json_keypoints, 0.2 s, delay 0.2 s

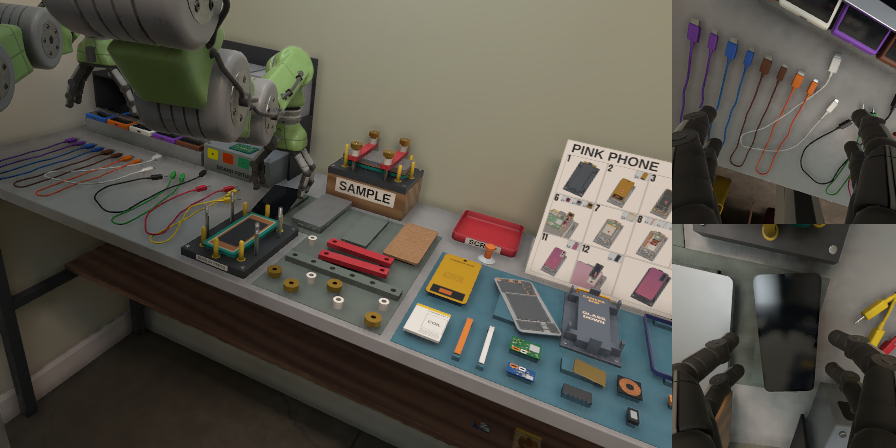R 615 42 47, -1 0 -100, -33 94 0, 87, tips 18 -51 147, 18 51 147, -18 52 147, -18 -51 147. L 497 480 145, 0 0 -100, 50 -87 0, 126, tips 18 74 147, 18 -74 147, -18 -74 147, -18 74 147. Base. Camera -201 -565 498, 77 43 -46, 54 -84 11
{"right": {"points": [616.1, 42.9, 166.9, 632.8, -8.0, 46.9, 597.6, 92.8, 46.8], "thumb": [18.4, -51.3, 146.9], "index": [18.4, 51.4, 147.0], "middle": [-18.4, 51.8, 147.0], "ring": [-18.4, -51.2, 146.6]}, "left": {"points": [496.8, 480.0, 265.4, 532.9, 416.5, 145.4, 460.4, 543.3, 145.4], "thumb": [18.4, 74.0, 146.6], "index": [18.4, -74.1, 146.5], "middle": [-18.4, -74.1, 146.5], "ring": [-18.4, 74.1, 146.5]}, "base": [0.0, 0.0, 0.000]}

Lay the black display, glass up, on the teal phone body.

{"right": {"points": [614.5, 43.7, 154.1, 632.2, -7.4, 34.2, 596.7, 94.1, 33.9], "thumb": [18.4, -51.5, 146.8], "index": [18.4, 52.2, 146.9], "middle": [-18.4, 52.1, 146.9], "ring": [-18.4, -51.5, 146.6]}, "left": {"points": [496.2, 479.9, 265.7, 532.3, 416.4, 145.7, 459.7, 543.2, 145.7]}}
